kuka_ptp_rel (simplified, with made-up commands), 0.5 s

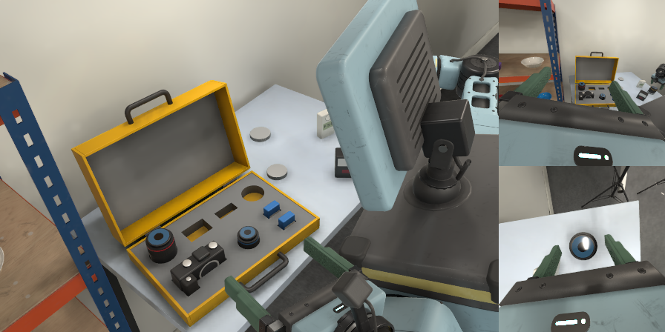R joints 99 89 -84 106 -112 100 112, 358 -606 99, -5 -41 -91, -99 12 0, 82. L joints 74 81 44 143 115 -90 -140, 178 299 488, 91 -40 -9, -41 -90 -17, 110. Torso joints 489. Base. Camera -10 612 961, 42 -63 -65, -87 -49 -8

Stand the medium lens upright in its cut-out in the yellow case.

R: PTP_REL {A1 -2.40, A2 -0.24, A3 -1.31, A4 0.09, A5 -1.16, A6 -3.17, A7 1.75}
R: GRIP(68.9)
